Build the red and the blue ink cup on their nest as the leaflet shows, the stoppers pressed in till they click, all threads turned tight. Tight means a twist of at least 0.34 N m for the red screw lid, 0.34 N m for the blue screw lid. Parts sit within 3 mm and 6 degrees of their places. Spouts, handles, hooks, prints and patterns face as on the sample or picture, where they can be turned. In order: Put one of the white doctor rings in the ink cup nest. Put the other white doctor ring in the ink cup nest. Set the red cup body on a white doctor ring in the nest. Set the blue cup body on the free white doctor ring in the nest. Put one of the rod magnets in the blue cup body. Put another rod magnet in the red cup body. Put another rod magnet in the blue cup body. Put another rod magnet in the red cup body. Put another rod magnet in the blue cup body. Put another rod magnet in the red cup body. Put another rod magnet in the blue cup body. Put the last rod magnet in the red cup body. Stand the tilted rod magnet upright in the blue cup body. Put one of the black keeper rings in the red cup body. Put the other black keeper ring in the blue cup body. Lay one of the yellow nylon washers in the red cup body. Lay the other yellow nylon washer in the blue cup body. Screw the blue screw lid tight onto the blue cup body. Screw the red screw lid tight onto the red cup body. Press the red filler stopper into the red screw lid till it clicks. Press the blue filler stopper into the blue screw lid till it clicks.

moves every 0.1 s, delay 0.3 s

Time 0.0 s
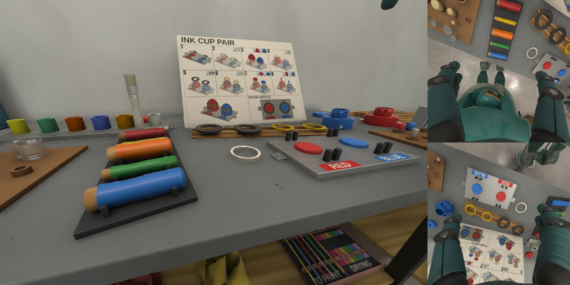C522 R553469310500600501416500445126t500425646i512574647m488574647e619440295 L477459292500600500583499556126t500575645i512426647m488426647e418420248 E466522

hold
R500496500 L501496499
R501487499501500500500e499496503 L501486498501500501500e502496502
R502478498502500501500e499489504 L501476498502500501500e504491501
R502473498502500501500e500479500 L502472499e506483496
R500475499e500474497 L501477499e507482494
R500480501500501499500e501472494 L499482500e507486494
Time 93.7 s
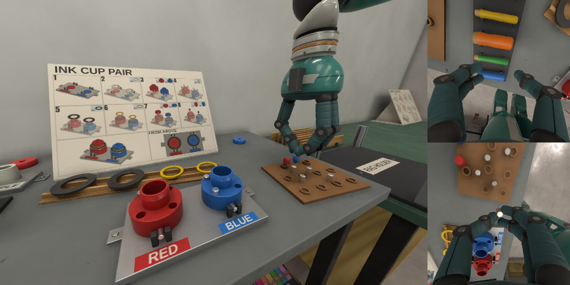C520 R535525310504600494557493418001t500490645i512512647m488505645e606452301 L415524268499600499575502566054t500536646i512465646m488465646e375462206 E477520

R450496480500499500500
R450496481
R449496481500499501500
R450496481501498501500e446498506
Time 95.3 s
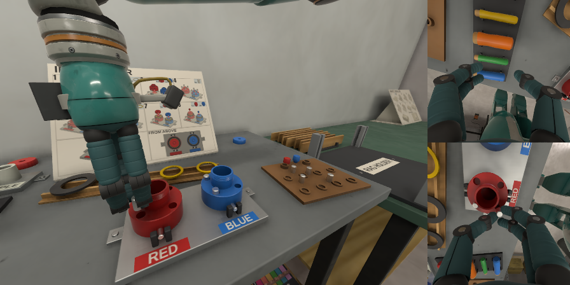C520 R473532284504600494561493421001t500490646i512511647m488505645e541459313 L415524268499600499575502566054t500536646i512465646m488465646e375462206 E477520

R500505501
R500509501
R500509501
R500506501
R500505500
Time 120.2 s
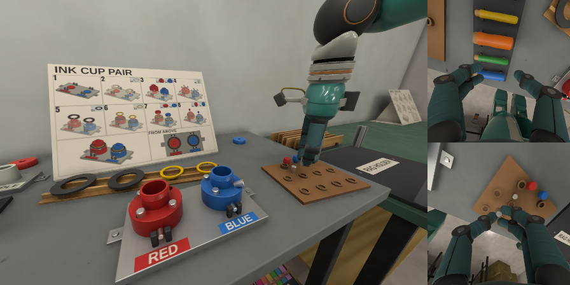C520 R547531318503600507544492590001t500489645i512511647m488504645e615453294 L415524268499600499575502566054t500536646i512465646m488465646e375462206 E477520

R448500495500460500500
R450502495500461500500
R454504495500463500500
R463507496500470500500
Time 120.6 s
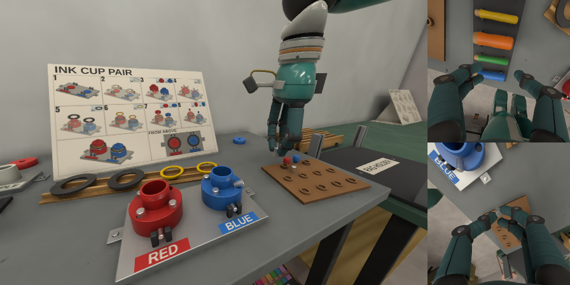C520 R527527315500600507492493599001t500489645i512511647m488504645e599455306 L415524268499600499575502566054t500536646i512465646m488465646e375462206 E477520

R474510497500479500500
R486511498500488500500
R495509500
R499505500500499501500
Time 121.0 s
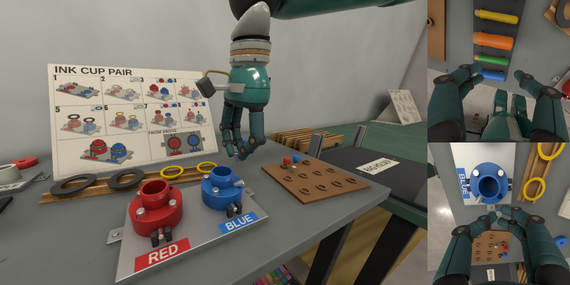C520 R509529313497600506445493583001t500489645i512511647m488504645e585459312 L415524268499600499575502566054t500536646i512465646m488465646e375462206 E477520

hold
hold
hold
hold
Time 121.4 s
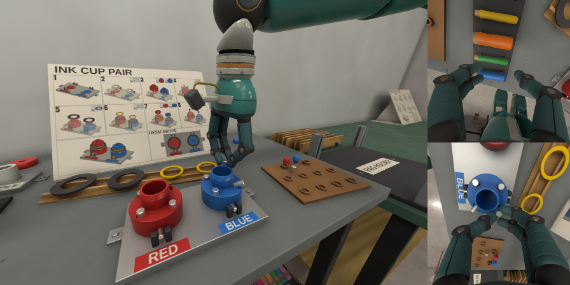C520 R506533312496600505439493579001t500489645i512511647m488504645e583461313 L416524268499600499575502566054t500536646i512465646m488465646e375462206 E477520

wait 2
R501505500
R502509500
R502509500e499500500
R501506501e498499500
R500504501i500493497
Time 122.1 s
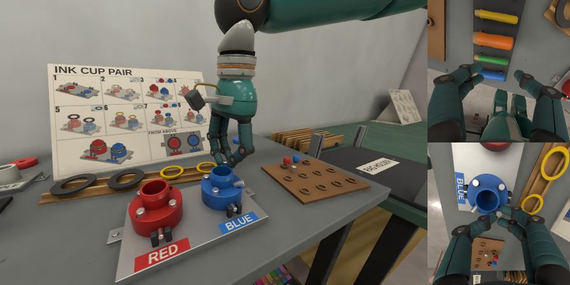C520 R507534312495600505439493579001t500489645i512511647m488504645e584462313 L415524268499600499575502566054t500536646i512465646m488465646e375462206 E477520

R500504500
hold
hold
hold
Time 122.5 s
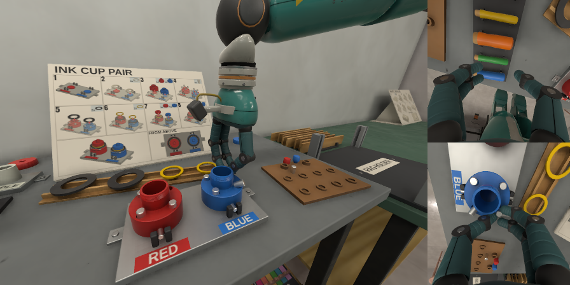C520 R507537312495600505439493579001t500489645i512510647m488504645e584462313 L415524268499600499575502566054t500536646i512465646m488465646e375462206 E477520

R500500500500499499500t500502499i500497499
Rt500501500i500499500
Rt500498500i500502500m500502500
Rt500497500i500503500m500503500
